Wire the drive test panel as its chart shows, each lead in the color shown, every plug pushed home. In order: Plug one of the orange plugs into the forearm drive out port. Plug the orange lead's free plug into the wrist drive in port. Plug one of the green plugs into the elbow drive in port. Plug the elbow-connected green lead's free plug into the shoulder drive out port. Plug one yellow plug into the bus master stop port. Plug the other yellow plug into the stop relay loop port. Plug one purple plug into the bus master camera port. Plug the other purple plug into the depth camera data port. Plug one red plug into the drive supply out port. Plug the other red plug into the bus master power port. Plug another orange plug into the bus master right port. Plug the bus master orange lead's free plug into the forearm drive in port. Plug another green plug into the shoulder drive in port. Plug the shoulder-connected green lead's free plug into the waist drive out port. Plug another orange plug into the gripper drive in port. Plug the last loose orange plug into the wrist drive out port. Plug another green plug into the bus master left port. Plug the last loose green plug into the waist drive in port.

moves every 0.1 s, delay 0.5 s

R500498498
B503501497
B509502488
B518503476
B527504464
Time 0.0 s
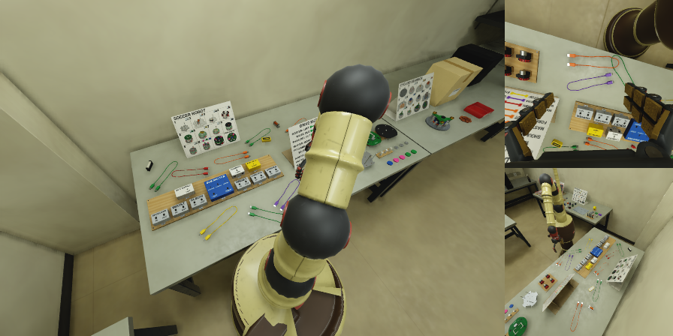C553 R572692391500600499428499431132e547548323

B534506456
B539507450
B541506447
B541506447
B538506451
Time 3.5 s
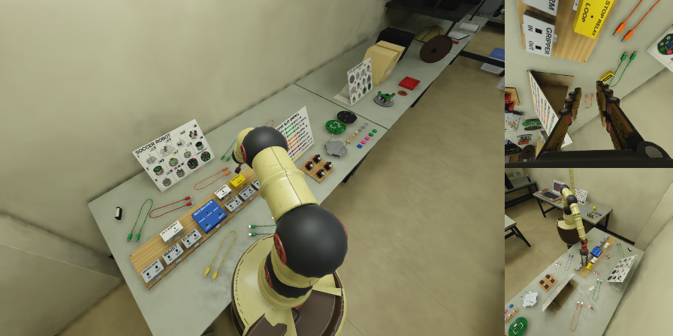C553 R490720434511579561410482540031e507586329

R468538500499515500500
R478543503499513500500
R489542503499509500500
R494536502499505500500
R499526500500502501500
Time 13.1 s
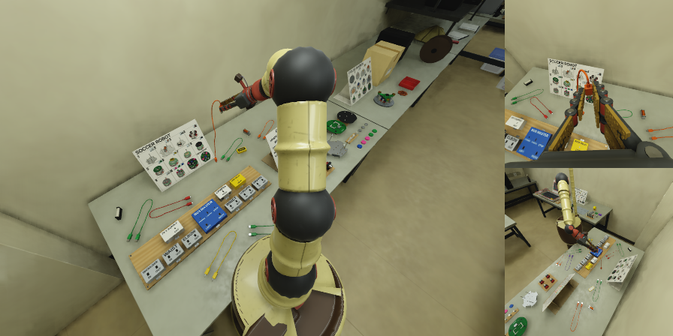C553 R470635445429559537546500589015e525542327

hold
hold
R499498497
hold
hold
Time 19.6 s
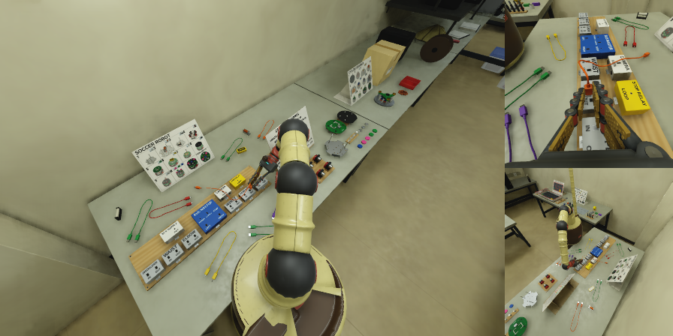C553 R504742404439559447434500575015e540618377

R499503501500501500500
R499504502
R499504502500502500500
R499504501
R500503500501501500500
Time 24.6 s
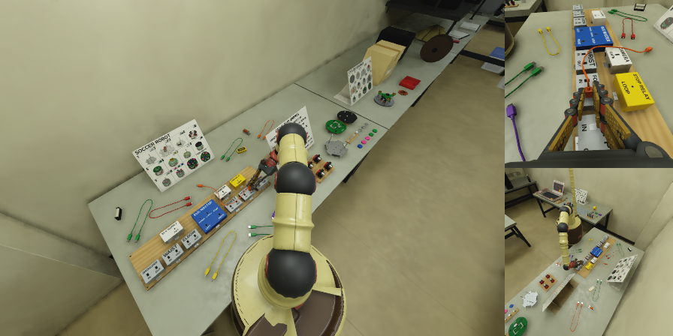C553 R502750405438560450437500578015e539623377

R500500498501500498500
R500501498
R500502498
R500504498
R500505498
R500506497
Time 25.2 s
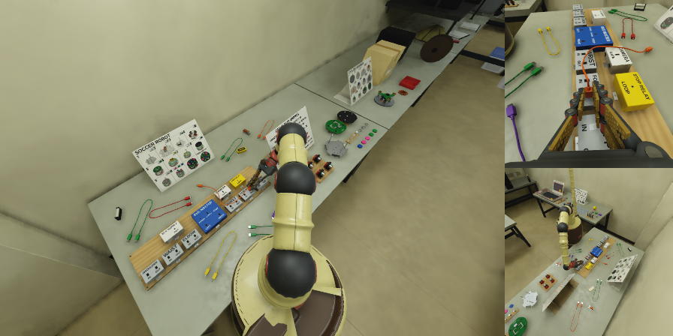C553 R502750405438561450437500578015e539623377

R499507497
R499508497
hold
hold
R499503497
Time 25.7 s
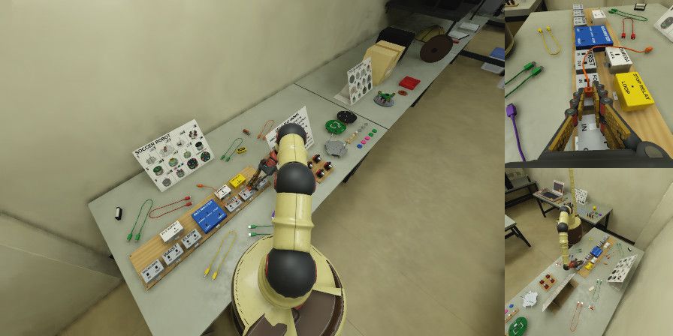C553 R502750406438560450437499578015e539624378

R499499497502500498516
hold
hold
hold
hold
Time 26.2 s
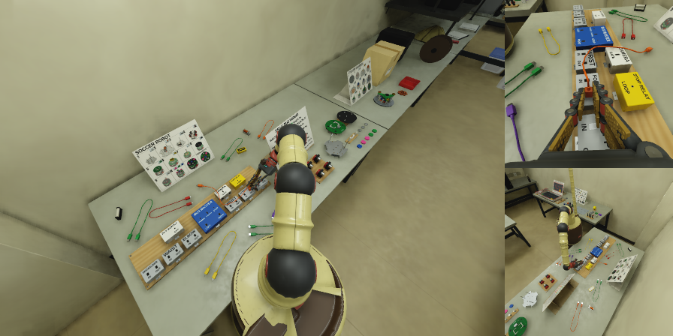C553 R502750406438560450437500578015e539624379

hold
R502496500
R507489504
R513480509
R517469514502498500500
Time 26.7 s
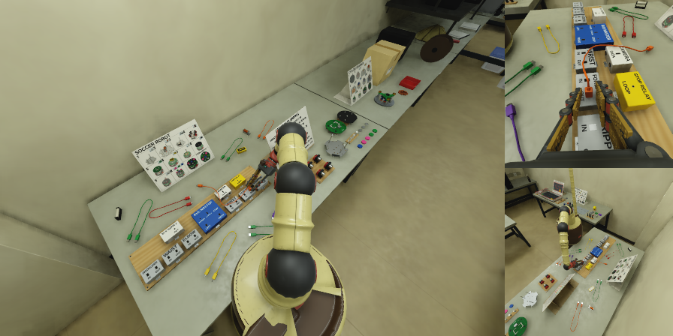C553 R502750404439562450437499577031e539622377

R517461516505495502500
R509452514510490504500
R500450510513486505500
R485453505516484505500
R473462501516483506500
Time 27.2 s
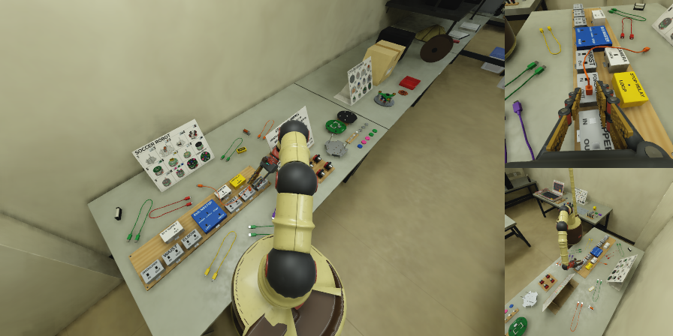C553 R508741409439562451435498576031e541618376

R464472499517483507500
R461481499517483507500
R461488499517483507500
R461491500518483507500
R462495499518483507500
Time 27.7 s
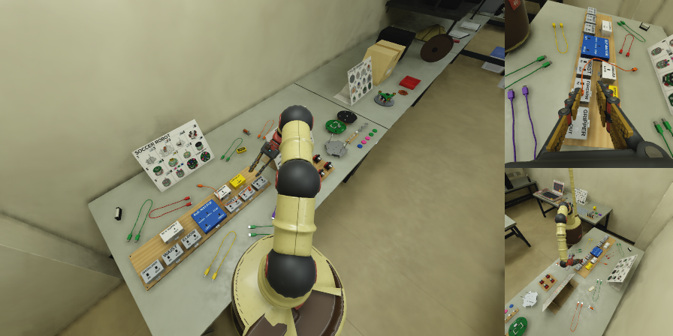C553 R502719414445570453420473553031e536598372

R462496499518482507500
R462497499518482507500
R462497500518483507500
R463498499518483507500
R463498499519483507500
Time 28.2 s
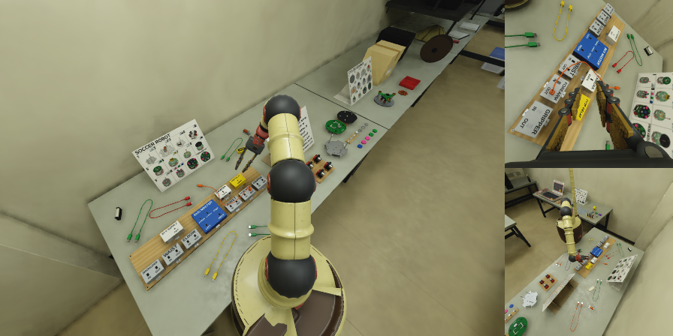C553 R484715414450576460414453519031e523588366

R463500499519483507500
R462500500518483507500
R462503499518483507500
R462506500518483507500
R463511499518483507500
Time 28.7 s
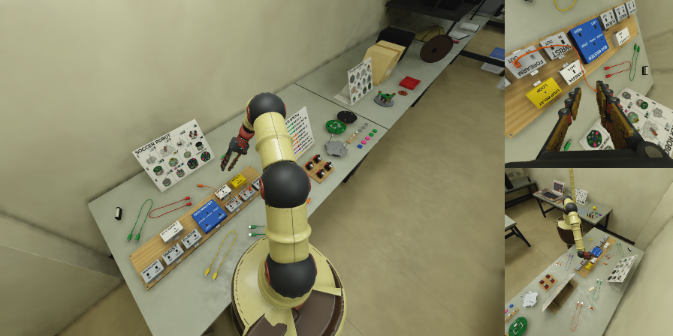C553 R464715414451582470422444474031e512584361

R465516499518483507500
R468523499518483507500
R473530499518484508500
R480539499518484508500e487534508
R485545499517485507500
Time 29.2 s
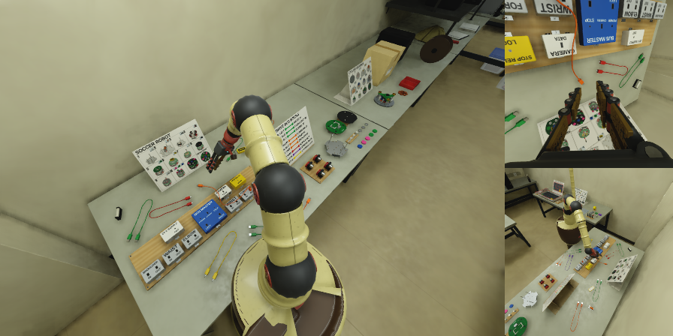C553 R444718415449584481443450434031e502585358

R489546499516486506500
R492543499513489505500
R496537499509493504500
R498532499506496502500
R500523499
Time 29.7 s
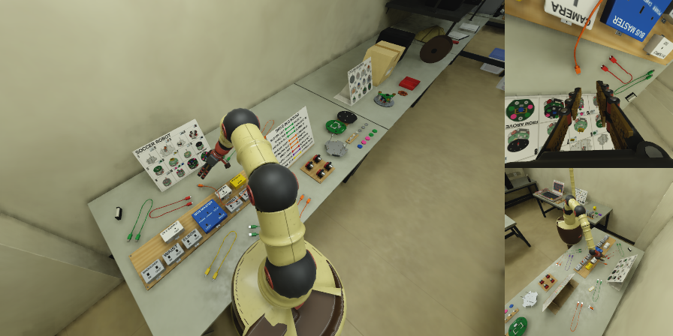C553 R431736415443581490473470409031e495598360

R500515498
R500506499
R501501498
hold
hold
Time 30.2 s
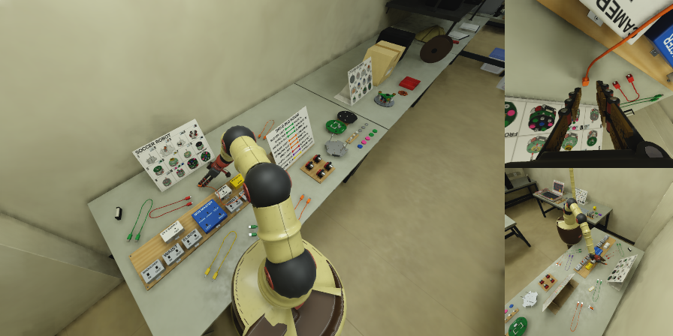C553 R428755415439579494487482402031e494615362

R500499499
R498501499499501498500
R497502499499502496500
R496502499499503495500
R496502499499504494500
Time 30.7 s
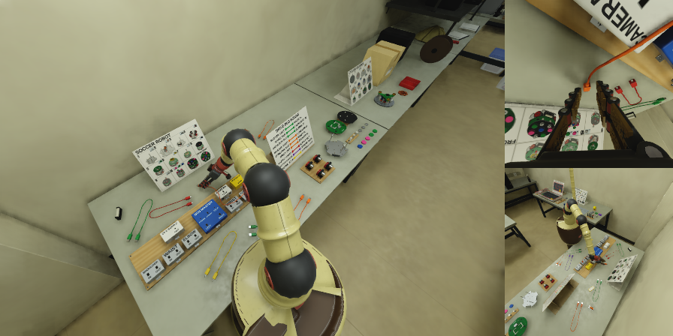C553 R428757415439579494487483402031e494617362

R496502500500504494500
R496502500500503495500
R496502499499503495500
R496502499499503495500
R496502499499503494500
